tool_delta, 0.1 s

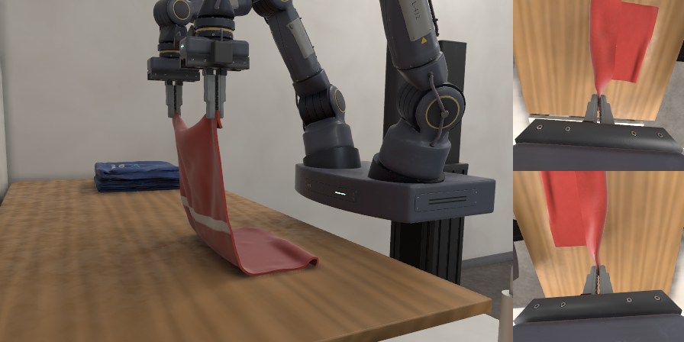R -190 -10 1030, 0 100 0, -91 0 -42, 4. L -72 -10 776, 0 100 0, 91 0 42, 4. Base. Camera 1086, 0 12 99, 100 -1 0

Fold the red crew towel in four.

R501517520500500500496 L499483520500500500496 B500500500
